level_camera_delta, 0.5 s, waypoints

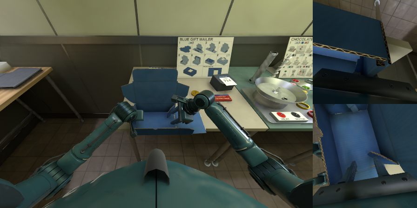R 88 471 361, -45 86 24, 5 -25 97, 50. L -117 495 375, -1 86 51, -100 0 -2, 9. Base. Head 0 46. Camera 515, 0 72 70, 100 0 0

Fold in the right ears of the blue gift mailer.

R508478497500500500500 L501501501501500500491 B500500500
